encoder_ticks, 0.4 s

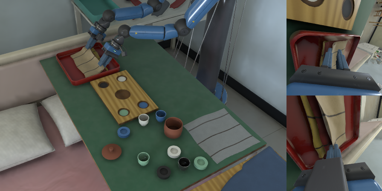R joints -4 21 77 -1 -56 -89, 707 -179 49, 66 3 -75, 75 3 66, 4. L joints -23 26 67 -20 -57 -59, 699 19 48, 66 3 -75, 75 3 66, 18. Torso joints 637. Base. Camera 1171 1362 1097, -36 -65 -67, -88 47 2
2007,2282,2919,2039,1410,1039,4,1783,2349,2815,1823,1396,1376,18,637,0,0,2048

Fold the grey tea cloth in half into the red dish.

2007,2272,2948,2039,1392,1039,30,1780,2338,2844,1824,1378,1372,29,637,0,0,2048
